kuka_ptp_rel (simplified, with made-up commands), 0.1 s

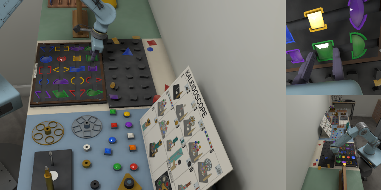R joints 8 42 -12 98 -3 69 -12, 530 -118 831, -24 17 -96, 58 81 0, 41. Torso joints 443. Base. Camera -188 -1061 1672, 56 48 -68, 71 -70 8

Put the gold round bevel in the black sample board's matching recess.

PTP_REL {A1 -0.20, A2 -0.45, A3 -0.06, A4 -0.60, A5 -0.59, A6 0.61, A7 -0.17}
GRIP(45.7)
